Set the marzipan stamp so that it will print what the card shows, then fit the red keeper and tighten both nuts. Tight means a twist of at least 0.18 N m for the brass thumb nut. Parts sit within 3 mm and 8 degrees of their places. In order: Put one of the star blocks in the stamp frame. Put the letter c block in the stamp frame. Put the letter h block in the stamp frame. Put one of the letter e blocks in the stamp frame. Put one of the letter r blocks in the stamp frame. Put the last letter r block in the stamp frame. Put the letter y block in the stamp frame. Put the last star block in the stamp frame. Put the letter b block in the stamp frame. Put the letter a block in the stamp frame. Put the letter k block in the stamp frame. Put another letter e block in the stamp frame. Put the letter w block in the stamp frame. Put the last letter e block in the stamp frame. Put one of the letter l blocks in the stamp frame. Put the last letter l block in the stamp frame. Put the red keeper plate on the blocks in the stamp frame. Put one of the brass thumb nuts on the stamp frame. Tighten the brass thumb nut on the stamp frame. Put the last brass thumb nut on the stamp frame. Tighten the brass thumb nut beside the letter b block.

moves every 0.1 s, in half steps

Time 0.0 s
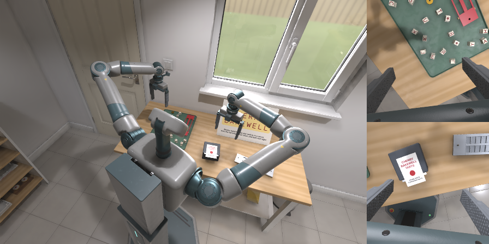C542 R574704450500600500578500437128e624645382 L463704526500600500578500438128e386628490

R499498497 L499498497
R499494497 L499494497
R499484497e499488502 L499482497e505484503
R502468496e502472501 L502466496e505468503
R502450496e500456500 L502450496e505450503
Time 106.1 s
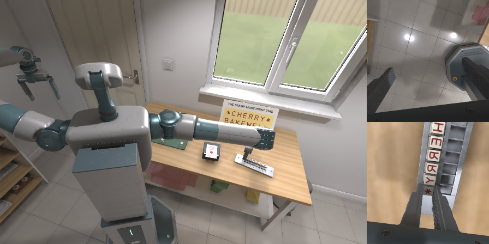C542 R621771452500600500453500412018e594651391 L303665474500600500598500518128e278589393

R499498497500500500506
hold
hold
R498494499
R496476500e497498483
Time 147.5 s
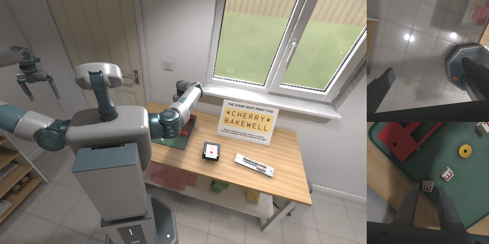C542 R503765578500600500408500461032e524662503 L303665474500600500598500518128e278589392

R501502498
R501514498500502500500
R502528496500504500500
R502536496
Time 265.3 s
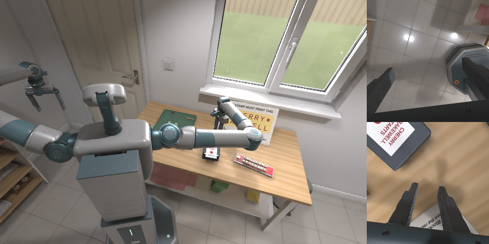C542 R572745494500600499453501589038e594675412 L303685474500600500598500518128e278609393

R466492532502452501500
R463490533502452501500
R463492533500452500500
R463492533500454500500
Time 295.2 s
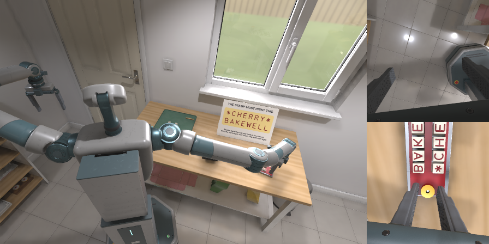C542 R662770426500600499550501587034e592681384 L303685474500600500598500518128e278609393

R499498497502362501500
R499498497500362500500e498502499
R499498497500362500500
R499496497500362500500
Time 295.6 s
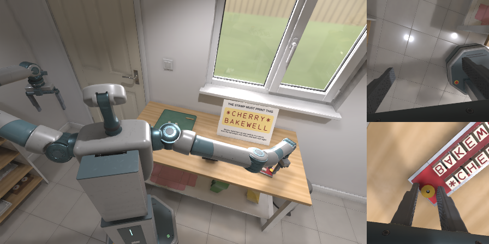C542 R662770426500600499480500598034e592681383 L303685474500600500598500518128e278609393

R499496497500362500500e500502500
R499496497500362500500
R498498499502362501500
R498498499502362501500e500502500
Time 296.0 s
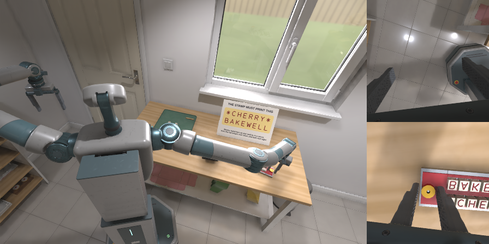C542 R662770426500600499410500544034e592681383 L303685474500600500598500518128e278609393

R498498499502362501500
R499498497501362498500
R499498497501362498500e498502495
R499498497500362500500
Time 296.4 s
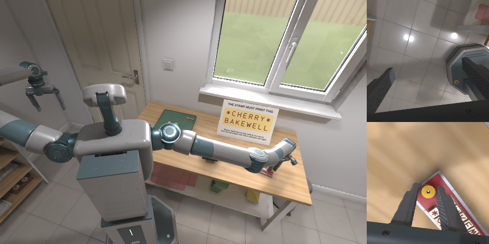C542 R662770426500600500407500464034e592681383 L303685474500600500598500518128e278609393

R498496499500362500500
R498496499500360500500e500502500
R499496497500360500500
R497498496500368500500
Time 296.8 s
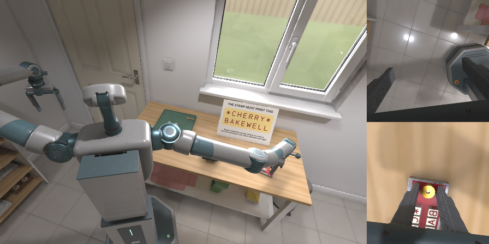C542 R662770426500600500463500407034e592681383 L303685474500600500598500518128e278609393

R499498497500408500500
R498498499500452500500
hold
hold
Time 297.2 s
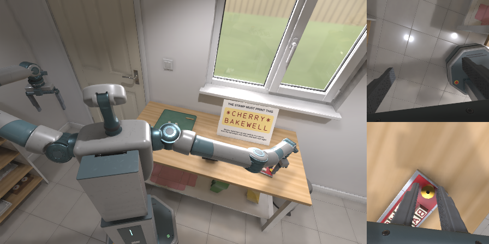C542 R662770426500600500504500400034e592681383 L303685474500600500598500518128e278609393

hold
R497496496500500500466
hold
hold
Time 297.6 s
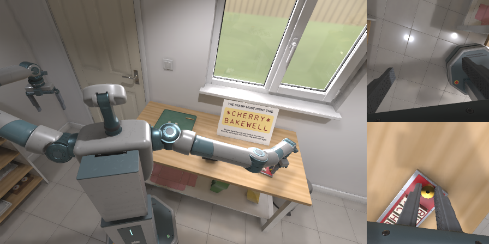C542 R662770426500600500504500400024e592681383 L303685474500600500598500518128e278609393

R499496497501508498500e498506495
R499496497501546498500e498504495
R499496497500590500500
R498496499500624500500e499504502
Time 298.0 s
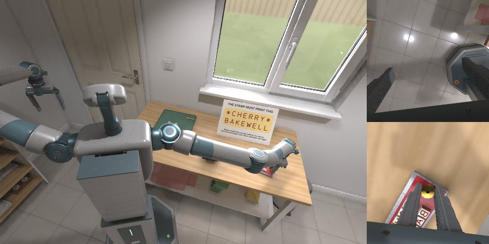C542 R662770426500600500482500402024e592681383 L303685474500600500598500518128e278609393

R498496499500636500500
R498496499500638500500
R498496499502638501500e498502499
R498496499501638498500
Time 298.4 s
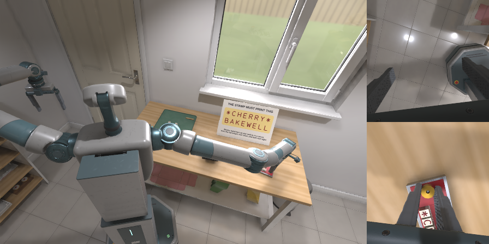C542 R662770426500600499416500445024e592681383 L303685474500600500598500517128e278609393

R498498499500638500500
R498498499500638500500e499500502
R499498497501638498500
R499498497501638498500
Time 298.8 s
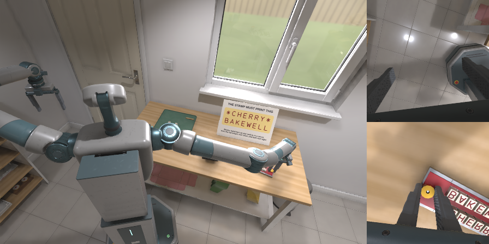C542 R661770426500600499403500524024e592681383 L303685474500600500598500517128e278609393

R499498497501640498500e500502496
R499498497500640500500
R499498497500640500500
R499498497500638500500e498502499
